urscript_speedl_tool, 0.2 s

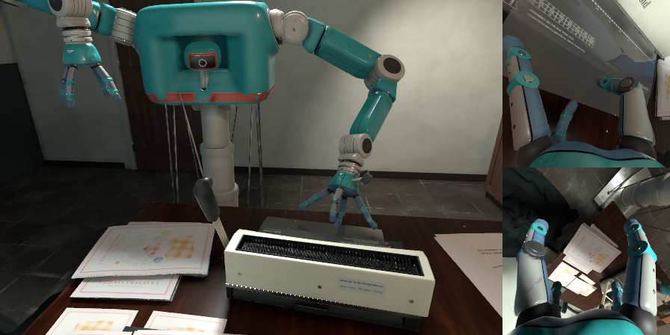R -405 124 829, 0 100 0, 99 0 -17, 126, tips 0 -73 123, 72 0 123, 0 72 123, -72 0 123. L 202 444 742, -35 74 -57, -37 -67 -64, 44, tips 0 29 123, 95 0 110, 0 -29 123, -96 0 108. Camera 1252, -1 36 93, 100 3 0

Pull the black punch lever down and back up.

speedl(in_tool([0.000, 0.000, 0.000, 0.00, 0.00, 0.00]), a=5) # right
rq_move(0) # right
set_thumb([0.000, 0.000, 0.000]) # right
set_index([0.000, 0.000, 0.000]) # right
set_middle([0.000, 0.000, 0.000]) # right
set_ring([0.000, 0.000, 0.000]) # right
speedl(in_tool([-0.008, -0.011, -0.035, 0.06, -0.01, -0.01]), a=5) # left
rq_move(166) # left
set_thumb([0.000, 0.000, 0.000]) # left
set_index([0.000, 0.000, 0.000]) # left
set_middle([0.000, 0.000, 0.000]) # left
set_ring([0.000, 0.000, 0.000]) # left
